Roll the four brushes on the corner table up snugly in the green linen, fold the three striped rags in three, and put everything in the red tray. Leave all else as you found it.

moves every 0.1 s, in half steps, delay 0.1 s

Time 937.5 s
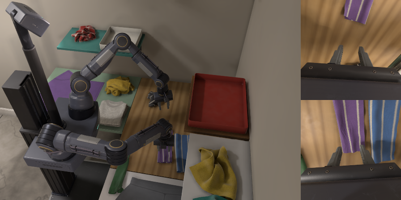C544 R507830487501599510600500491045e452753428 L508818559506600500402506482039e449713588

R486474511509504499496 L484484540500466507500
R486474511509502499500e494500483 L486484539500466507500
R485478509507502500500 L484486535499466505500
R483480510507504500500 L483488534499466503500e488496514
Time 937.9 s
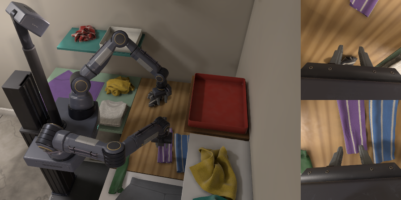C544 R504825490502599516599500489041e451750424 L506815568501600500409501458039e445710590

R484480512508504498497 L485490533501466502500
R482480513508504498500 L485490533500466500500
R482482513511502498500 L485490533500464500500
R482482516511502498500 L485490533500464500500
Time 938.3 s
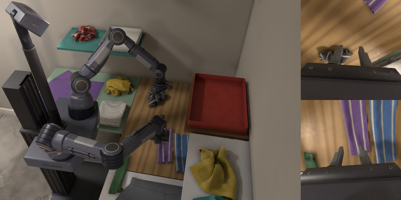C544 R501821493504598522599499486038e449749421 L503813575500600500423500436039e442708593

R482482516509502499497 L485492533500464500500
R482482516509502499500 L485492530500466500500
R482482516509504499500 L485492530500466500500
R482484516508504498500 L485494530500466500500
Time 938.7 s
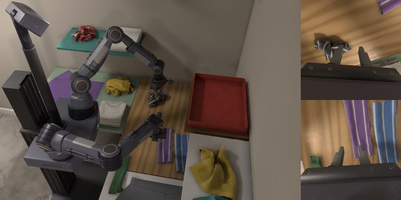C544 R497818496505596528599500484035e448748418 L500812582500600500442500418039e438705594

R482484516508502498500 L485492530500466500500
R483484515511502498500 L485492530500464500500
R483484515511504498497 L486492527500464500500
R483486515509504499500 L488494523500466500500
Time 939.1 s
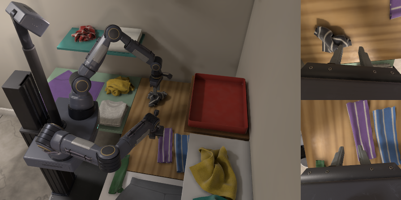C544 R494815500507594534598499482035e447746416 L497810588500600500466500406039e436703594

R485488514509502499500 L490494522500466500500
R487488513509502499500 L489494521500464500500
R486490508508502498496 L491494520500468500500
R490492503 L493496511500480500500
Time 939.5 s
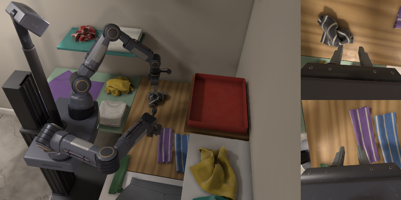C544 R491812503508591540598500480031e446746414 L495810593500600500491500400039e434702594

hold
hold
hold
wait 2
L496510500504512507500
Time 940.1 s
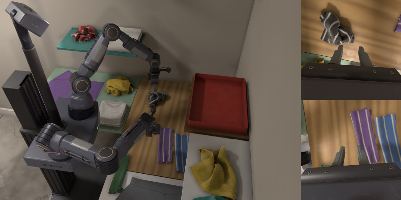C544 R491812503509591541598499480031e445746413 L495809595500600500497500400039e433701594

L494524501507524515497
L493530500507530519500
L494530501509530518500
L494530501508530516500
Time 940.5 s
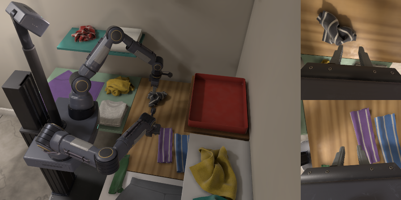C544 R491812503509591541598499480031e445746413 L494814595490599504480502402036e438705594

L494530501508530516497
L492528502506528517500
L491528501506528517500
L493528500508530516500
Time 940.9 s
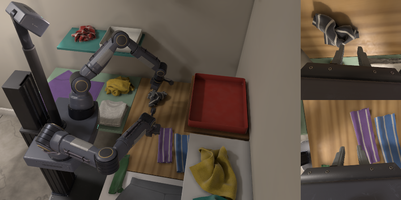C544 R491812503509591541598499480031e445746413 L493821596479597512459503409033e445711592

L493530500509530518496
L494528501509528518500e532540490
L494528501508526516500e527536491
L497516502503516510500
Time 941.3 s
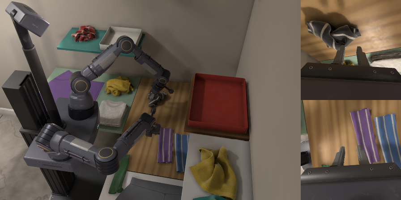C544 R491812503509591541598499480031e445745413 L492828596470592524440501420029e452719589

hold
L497498499
hold
L497500499
L497516502
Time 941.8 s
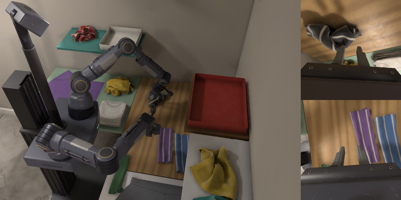C544 R491812503509591541598499480031e445745413 L492829596468591526436500423029e454721589

L496534505
L496546505
L496548505
L494546506
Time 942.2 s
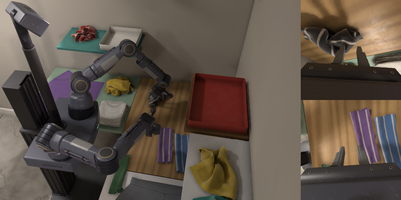C544 R491812503509591541598499480031e445745413 L491836597468591526436499423029e456725589

L496538505
L497528502
L497518502
L496512500
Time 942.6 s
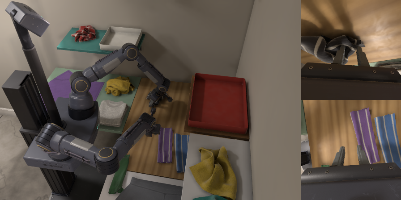C544 R491812503509591541598499480031e445745413 L491845598468591526436500423029e458731589

L497510499
L500504496
L499500491
L498498485
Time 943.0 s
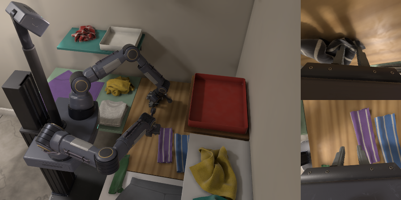C544 R491812503509591541598499480031e445745413 L491847598469591526436500423029e459733589

L498500480
L499498475
L498498471
L498498466
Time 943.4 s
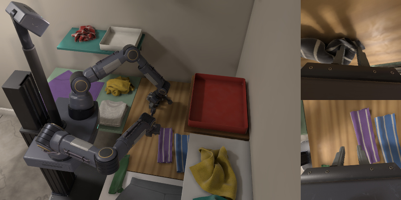C544 R491812503509591541598499480031e445745413 L491847594469591526436500423029e459733587

L499500461
L501498455
L500498451
L499498449
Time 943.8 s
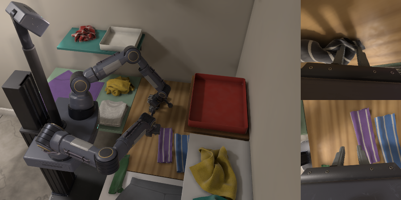C544 R491812503509591541598499480031e445745413 L491847586469591526436500423029e461732583

L499498444
L499498444
L500500442e511508475
L501500443e511510475
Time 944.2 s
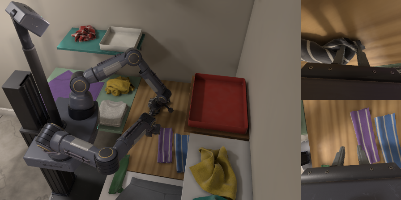C544 R491812503509591541598499480031e445745413 L491847575469591526436500423029e463732577

L500498446e509506473
Re502512499 L499498449e508504471
L498498454e509508476
L499498461
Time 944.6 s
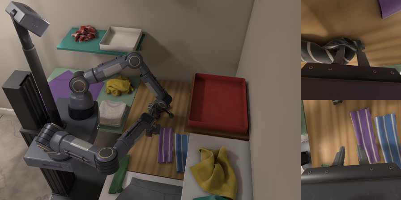C544 R491812503509591541598499480031e445746413 L492847564469591526436500423029e465733572

R498498501 L498498466
L496500474
L496498481
L497496488
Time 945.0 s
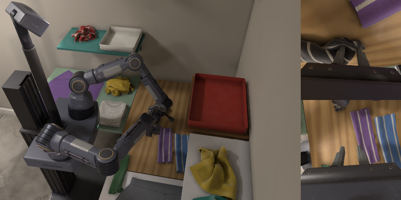C544 R491812503509591541598499480031e445747413 L492847556469591526436500423029e466734568

L499494494
L499488498498502497500
L498480501496502493500
L499472503495500491500
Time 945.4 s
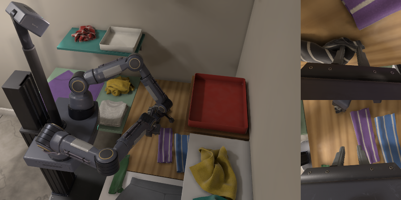C544 R491812503509591541598499480031e445747413 L492846555469592525436500423029e466732567

L500466504493498492500
L502460503493500492500
L500460504493500492500
L500464504493500492500
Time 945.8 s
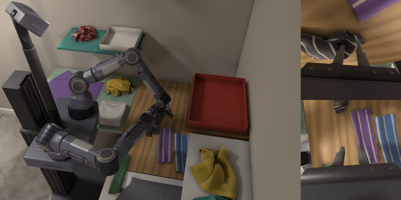C544 R491812503509591541598499480031e445747413 L492839555475594521436500423029e462725571

L500470507494500494500
L499474514495498491500
L496480521493496488503
L493482530490494487500
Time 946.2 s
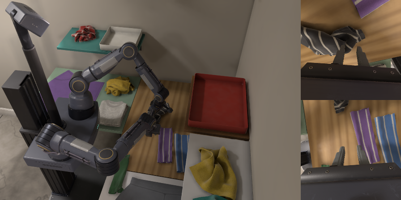C544 R491812503509591541598499480031e445747413 L492833557480597517436500423029e458718575

L489486539491494489504
L488486545491494489500
L485486549490494487500
L485488549490494487500
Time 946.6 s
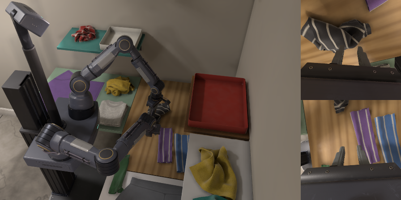C544 R491812503509591541598499480031e445747413 L491830565488599510440501420033e451713583

L487488548491494489500
L488490542491494489500
L490492534493496488503
L494494520495498491500
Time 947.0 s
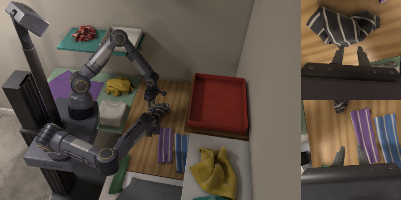C544 R491812503509591541598499480031e445747413 L488827575497600502443500418033e443708592

L497496507
hold
hold
hold
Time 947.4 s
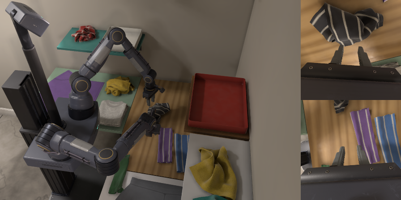C544 R491812503509591541598499480031e445747413 L488827578500600500444500417036e440707594

hold
L497510507500490500500
L496522512500480500500
L497528514500476500500e513520506
L497528514500478500503e513520506
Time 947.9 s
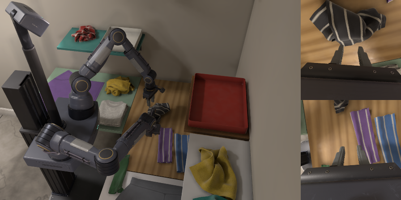C544 R491812503509591541598499480031e445747413 L487829579500600500450500413036e441708594

L497528514500478500500e514520503
L497526514502478499500e514518501
L497526514502478499500
L497528514500478500500
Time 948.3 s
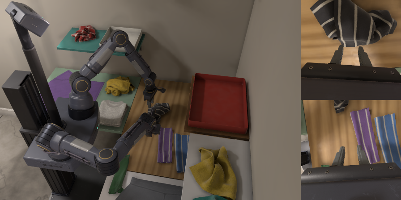C544 R491812503509591541598499480031e445747413 L487836583500600500465500406039e444712595

L497528514500478500500
L496526512500478500500
L495516508500486500500
hold
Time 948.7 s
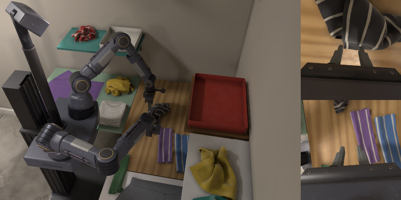C544 R491812503509591541598499480031e445747413 L487842586500600500481500402039e446716595

hold
hold
L499502498
L500510500500498500500
L500514500
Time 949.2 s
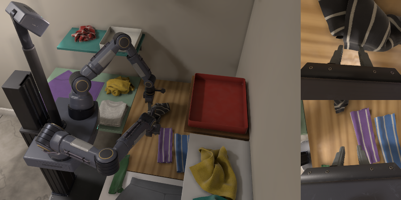C544 R491812503509591541598499480031e445747413 L486843586500600500483500401039e447717596

L498512501500498500500
L497512499502498499500
L497514499
L497514499500498500500
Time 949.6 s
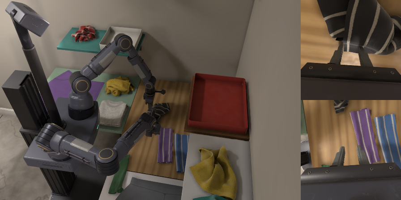C544 R491812503509591541598499480031e445747413 L487846586500600500485500401039e449719595

L498512501500496500500
hold
L499500498
hold
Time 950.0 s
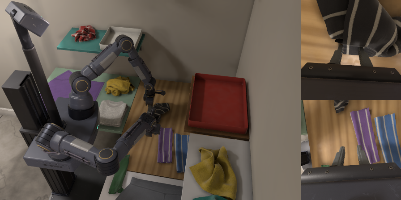C544 R491812503509591541598499480031e445747413 L487849586500600500486500401039e450721595

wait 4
L498502497499500498497
hold
L497500495500500500496
L497500495500500500496
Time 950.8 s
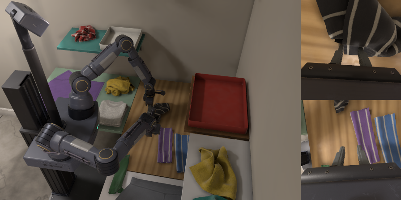C544 R491812503509591541598499480031e445747413 L487849586500600500487500401035e450721595

L497502495
L497500495500500500496
hold
L497502495500500500496
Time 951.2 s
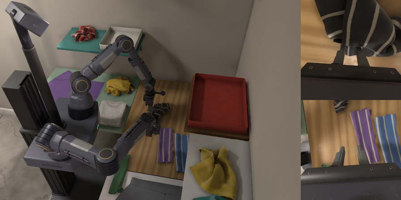C544 R491812503509591541598499480031e445747413 L486849585500600500487500401028e450721595

hold
L497502495500500500497
L499502494
L497502495500500500497
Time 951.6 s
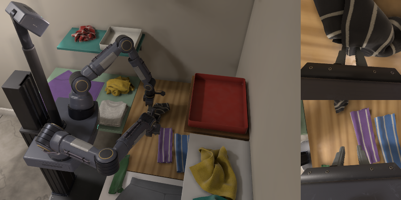C544 R491812503509591541598499480031e445747413 L486849585500600500487500401022e450721594

L497502495
L497502495500500500497
hold
L497502495500500500496
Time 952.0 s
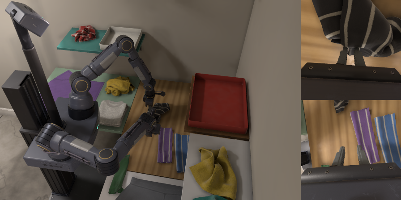C544 R491812503509591541598499480031e445747413 L486849584500600500487500401016e450721594

hold
L497502495
hold
hold
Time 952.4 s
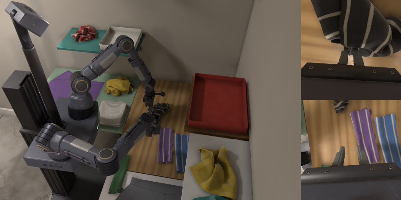C544 R491812503509591541598499480031e445747413 L486849584500600500487500401012e451721593

hold
L496500498500500500497
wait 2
L497498499500500500497
hold
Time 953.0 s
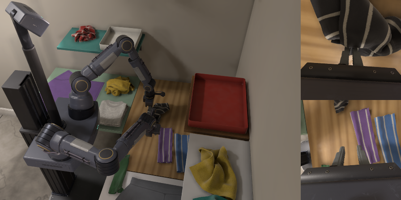C544 R491812503509591541598499480031e445747413 L486849583500600500487500401003e451720593

L499500498500500500497
hold
hold
L497498499500500500506
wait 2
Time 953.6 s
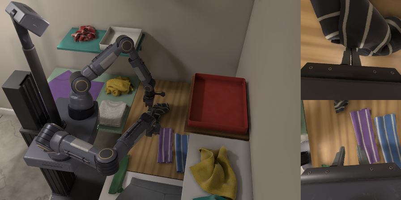C544 R491812503509591541598499480031e445747413 L486849583500600500487500401002e451720593

hold
hold
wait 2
L500484496
L499470494
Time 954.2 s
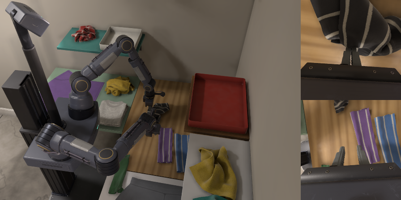C544 R491812503509591541598499480031e445747413 L486848583500600500487500401002e451720593

L500462493
L499464494
L499464494
L499462494
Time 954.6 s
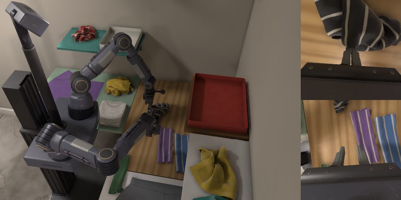C544 R491812503509591541598499480031e445747413 L486841582500600500487500401002e448715593

L498462492
L498468492
L500480496
L499492498
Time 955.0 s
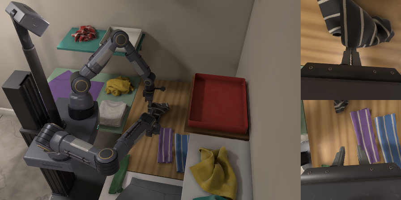C544 R491812503509591541598499480031e445747413 L486834581500600500487500401002e444710592

hold
hold
hold
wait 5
R495498499506500499500 L500478496500508500500
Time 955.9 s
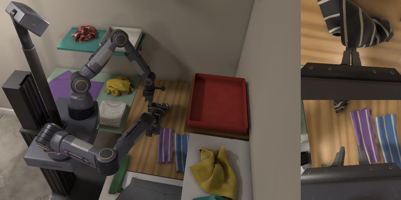C544 R491812503509591541598499480031e445747413 L486834581500600500487500401002e444710592

R492496498511500498500 L502456492500516500500
R490496495512500497500 L503442489500518500500
R488498496512500497503 L503438489500518500500
R488498496512500497500 L503434489500518500500
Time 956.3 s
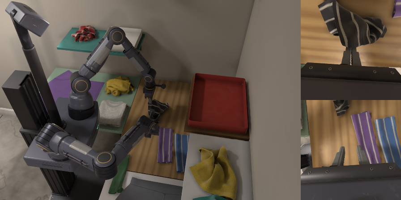C544 R489811503510587547598499479031e443748409 L487825579500600500476500403002e440705592

R487496498512500497500 L504428488500518500500
R486496497512500497500 L504426488500518500500
R486496497512500497500 L504426488500518500500
R488496496512500497500 L504430488500518500500
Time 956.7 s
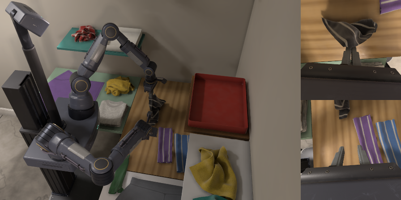C544 R487811502512583555598500479034e440751404 L488810577500600500463500407002e433698591

R488496496512500497500 L504434488500518500500
R486496497512500497503 L503436486501524497500
R486496497512500497500 L503438486501530495500
R486498497512500497500 L503438486500532493500e471484502
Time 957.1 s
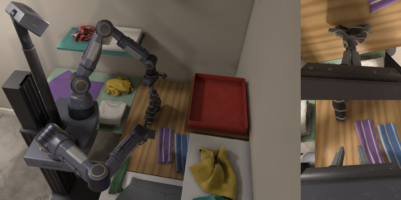C544 R485810502514577562598499479034e437755399 L490796574502600500449501414002e426693589

R486496497512500497504 L505438485499532494500e472488503
R488496496512500497500 L503440486500534493500
R488496496513500499500 L504440484500534493500
R488496496512500497500 L501444483500532493500
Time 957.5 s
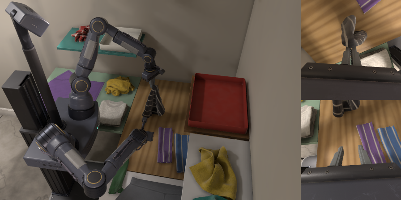C544 R482810501515571569598500479038e433760394 L491783571507600499429504429002e419689589

R487496498514500496500 L501444483500532493500
R487498498514500496500 L500448484500534493500
R490498499512500497503 L497452483500532496500
R491496501512500497500 L496454481499532494500
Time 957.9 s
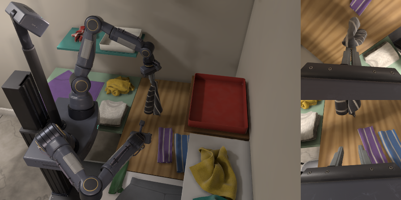C544 R480810500517563576598500479038e428765391 L491771568511599497415508449002e414686588

R493496500511500498500 L495458480498530492500
R494496501511500498500 L493460476498528492500
R494496501510500497500 L493462476496528493500
R492496502511500498500 L492464475496530493500
